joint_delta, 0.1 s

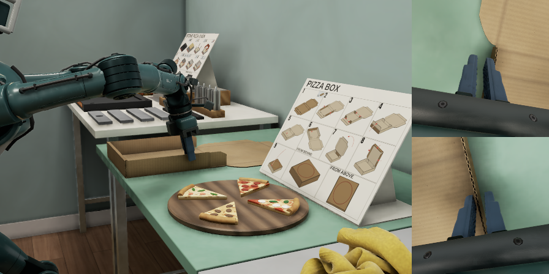R joints 105 22 -110 78 97 -72 54, 578 -108 847, 21 0 -98, 1 -100 1, 14. L joints 91 21 -83 58 75 -82 36, 666 162 876, 33 1 -95, -2 -100 -2, 11. Torso joints 255. Base. Camera 117 -1331 1198, 38 90 -22, 92 -39 0

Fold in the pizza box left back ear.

R495499493501498510503486 L479493495486482530509496 B500500500
